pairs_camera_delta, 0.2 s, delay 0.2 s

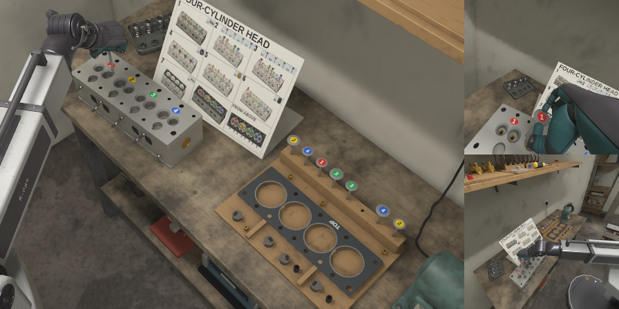R -320 -272 1489, -14 39 91, 72 -59 37, 7, tips 18 27 104, 18 67 105, 7 33 72, -8 29 66, -17 31 59. Base. Camera 1274, 0 -58 -81

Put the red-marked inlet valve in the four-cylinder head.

position x=-24 y=-9 z=+15 rotation rx=+0.1 ry=-0.5 rz=-0.7 grip=-7 thumb thumb_x=+0 thumb_y=+2 thumb_z=-1 index index_x=+1 index_y=-5 index_z=-2 middle middle_x=+0 middle_y=+0 middle_z=+1 ring ring_x=+0 ring_y=+0 ring_z=-1 little little_x=+0 little_y=+0 little_z=+1
